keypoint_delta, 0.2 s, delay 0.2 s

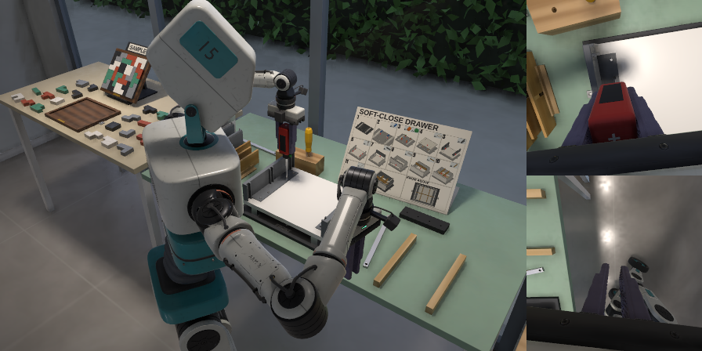R 181 813 790, 0 100 0, -76 0 -65, 18. L 52 842 1431, 0 100 0, 77 0 -64, 42. Base. Camera 1027, -2 56 83, 100 4 0

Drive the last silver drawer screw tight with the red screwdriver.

R501500501499500499499500499 L500508501492499505508500492 B500500500
